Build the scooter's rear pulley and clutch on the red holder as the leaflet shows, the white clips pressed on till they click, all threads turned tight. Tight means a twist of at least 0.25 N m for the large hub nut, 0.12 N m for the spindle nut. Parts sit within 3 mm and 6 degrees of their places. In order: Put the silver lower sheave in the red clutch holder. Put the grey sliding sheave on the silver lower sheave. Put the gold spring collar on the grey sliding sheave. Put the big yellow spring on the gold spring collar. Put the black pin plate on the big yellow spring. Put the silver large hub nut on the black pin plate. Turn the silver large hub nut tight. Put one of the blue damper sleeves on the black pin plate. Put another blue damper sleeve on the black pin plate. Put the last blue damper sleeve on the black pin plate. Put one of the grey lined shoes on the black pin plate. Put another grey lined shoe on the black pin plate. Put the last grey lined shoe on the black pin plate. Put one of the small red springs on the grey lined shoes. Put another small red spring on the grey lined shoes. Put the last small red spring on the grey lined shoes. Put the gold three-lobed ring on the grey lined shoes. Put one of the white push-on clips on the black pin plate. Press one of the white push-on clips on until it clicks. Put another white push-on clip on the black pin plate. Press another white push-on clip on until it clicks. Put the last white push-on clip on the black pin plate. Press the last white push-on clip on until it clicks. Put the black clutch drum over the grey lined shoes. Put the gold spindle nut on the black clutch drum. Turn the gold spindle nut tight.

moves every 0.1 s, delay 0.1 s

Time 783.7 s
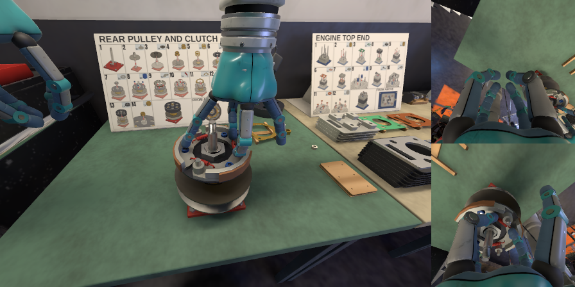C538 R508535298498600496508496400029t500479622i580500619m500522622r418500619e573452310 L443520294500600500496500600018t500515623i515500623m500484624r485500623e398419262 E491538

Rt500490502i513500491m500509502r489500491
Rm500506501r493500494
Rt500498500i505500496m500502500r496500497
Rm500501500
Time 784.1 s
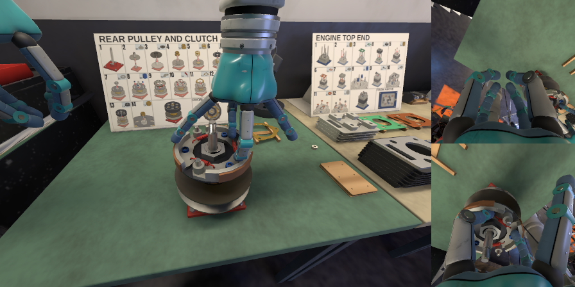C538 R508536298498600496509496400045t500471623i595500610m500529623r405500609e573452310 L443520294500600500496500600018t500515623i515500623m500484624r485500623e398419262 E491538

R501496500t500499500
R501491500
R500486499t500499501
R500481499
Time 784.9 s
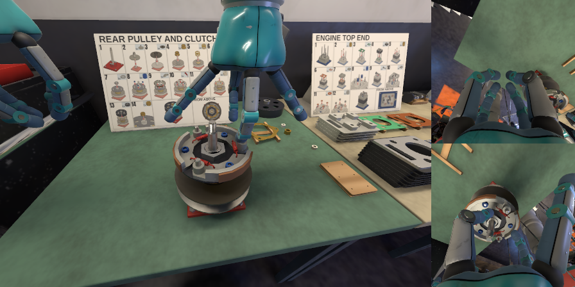C538 R508526298498600496509496400046t500470624i596500609m500529623r403500608e575447309 L443520294500600500496500600018t500515623i515500623m500484624r485500623e398419262 E491538

hold
hold
Rt500505500m500496500
Rt500506500m500495500
Rt500506500m500495500
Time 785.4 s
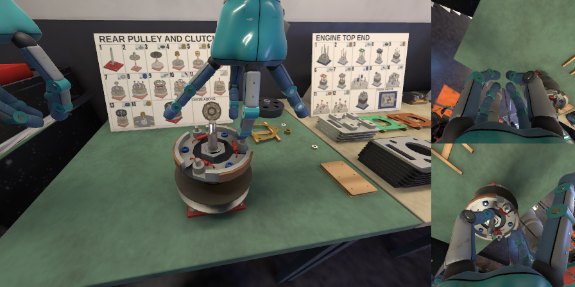C538 R508526298499600496509496400042t500473623i596500609m500528623r403500608e575446308 L443520294500600500496500600018t500515623i515500623m500484624r485500623e398419262 E491538

Rt500506500m500495500
Rm500495500
Rt500502499m500497499
Rt500506498i499500501m500492497r502500501
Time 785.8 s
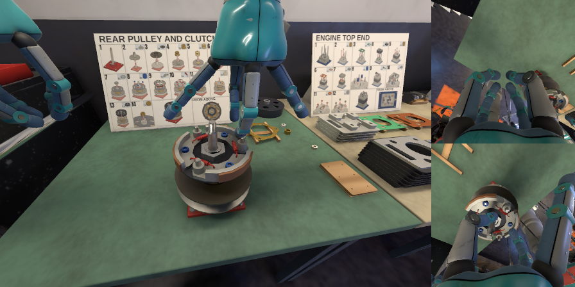C538 R508526298499600496509496400030t500479623i596500609m500522623r403500608e575446308 L443520294500600500496500600018t500515623i515500623m500484624r485500623e398419262 E491538

Rt500502499i500500499m500498499r501500500
R500499499500498500500t500505498i499500501m500494498r502500502
R499504499501486500500t500506498i496500503m500491497r503500503
R499509498503473500500t500507497i494500504m500490496r505500504
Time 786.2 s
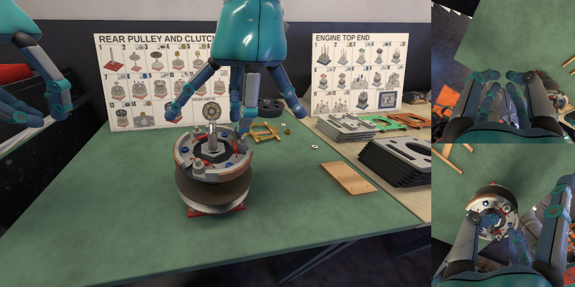C538 R508526298499600496512496401020t500484622i594500610m500517621r405500609e575446308 L443520294500600500496500600018t500515623i515500623m500484624r485500623e398419262 E491538

R499513498503470500500t500495502i502500498m500504502r499500499
R499514498503473500500
R500512499502484500500
R500510499m500504502
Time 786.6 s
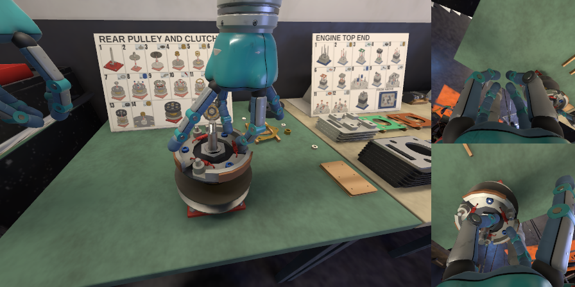C538 R507532297500600500551500414022t500481623i594500610m500517622r405500610e573450309 L443520294500600500496500600018t500515623i515500623m500484624r485500623e398419261 E491538

R500507499
R500505499e496501500
hold
hold
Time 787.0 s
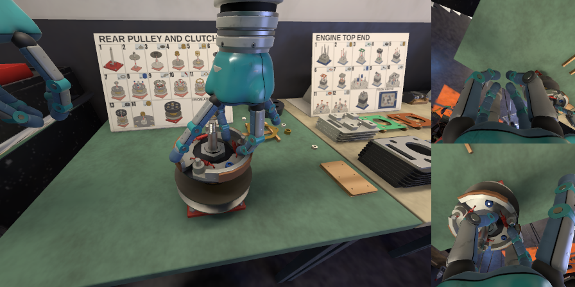C538 R507535297500600500552500415025t500480623i596500609m500519623r404500609e572452310 L443520294500600500496500600018t500515623i515500623m500484624r485500623e398419261 E491538

hold
R501499500500501500500m500502500
R501499500500503500500
Rm500502501
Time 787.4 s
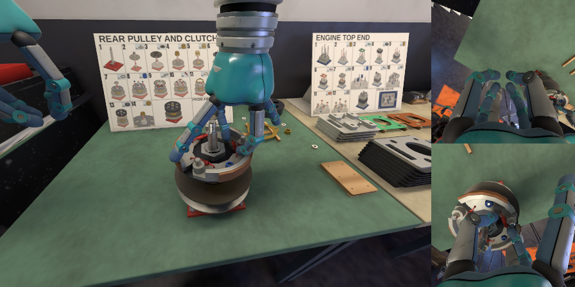C538 R507535297500600500551500414025t500480623i596500609m500519623r404500609e572452310 L443520294500600500496500600018t500515623i515500623m500484624r485500623e398419261 E491538

Rm500502501
hold
Rm500503501
hold
R500499499500503500500
R500499499500505500500
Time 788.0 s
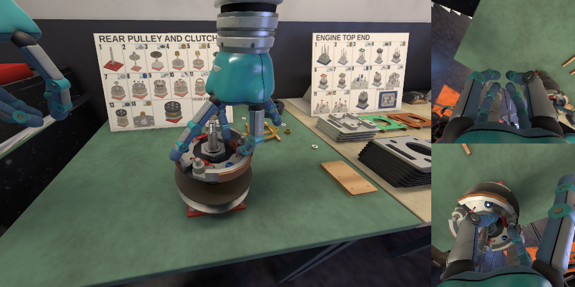C538 R507535298500600500549500413026t500480623i596500609m500520623r404500609e572452310 L443520294500600500496500600018t500515623i515500623m500484624r485500623e398419261 E491538

hold
hold
R500499499500502500500
R500499499500503500500
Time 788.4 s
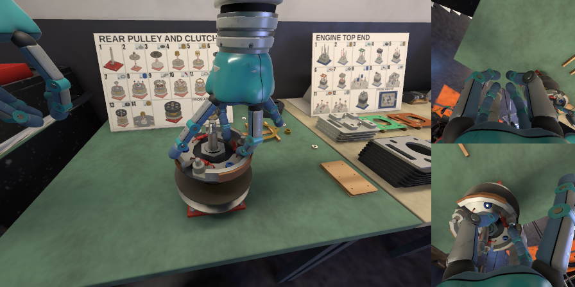C538 R507535297500600500545500411027t500480623i596500609m500520623r404500609e572452310 L443520294500600500496500600018t500515623i515500623m500484624r485500623e398419261 E491538

hold
R501499499501501500500
hold
hold
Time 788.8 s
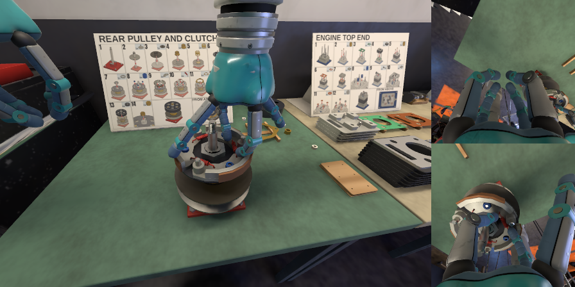C538 R507535297500600500543500410027t500480623i596500609m500521623r404500609e572452310 L443520294500600500496500600018t500515623i515500623m500484624r485500623e398419261 E491538

R500498499500497500500
R500496499500495500500m500501501
R500491499
R500485499500503500500m500499500
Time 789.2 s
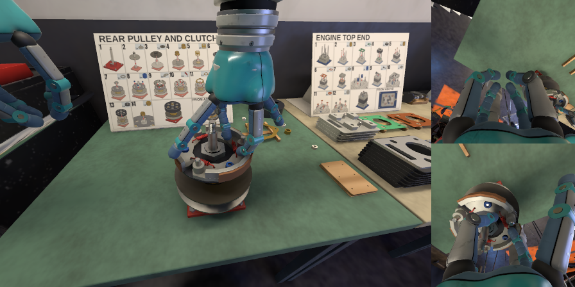C538 R507534297500600500546500411028t500480623i596500609m500521624r404500609e572451310 L443520294500600500496500600018t500515623i515500623m500484624r485500623e398419261 E491538

R500483499500515500500
R500484499500525500500
R500486499500525500500
R500488499500520500500
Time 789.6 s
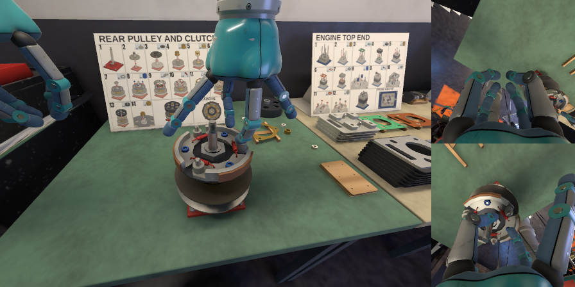C538 R507528297500600500523500403027t500480623i596500609m500520624r404500609e573448309 L443520294500600500496500600018t500515623i515500623m500484624r485500623e398419261 E491538

R500493500500511500500
hold
R500498499
hold
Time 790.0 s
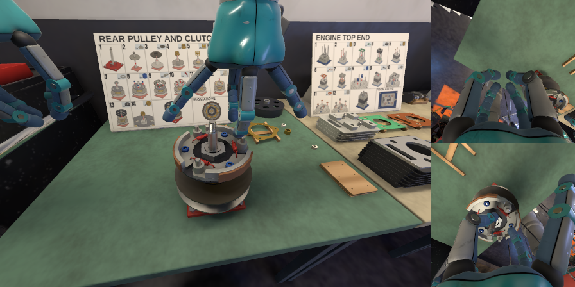C538 R507526297500600500509500400027t500480623i596500609m500520624r404500609e573446308 L443520294500600500496500600018t500515623i515500623m500484624r485500623e398419261 E491538

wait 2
R501491500t500492500m500508499
R502483503500499500500t500491500m500509499
R507483511500498500500t500492500
R513488521500497500500m500505500
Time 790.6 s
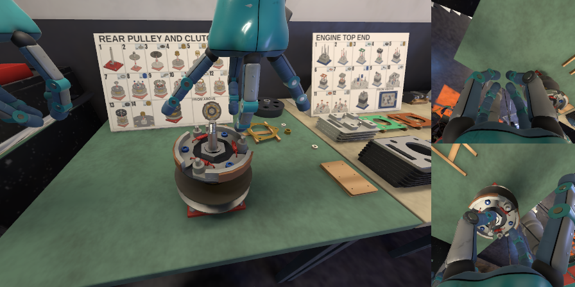C538 R508522298500600500510500400037t500474623i596500609m500525623r404500609e575444308 L443520294500600500496500600018t500515623i515500623m500484624r485500623e398419261 E491538

R519496532500495500500
R524503540500493500500e521506498
R526507542500492500500
R526508543501491500500
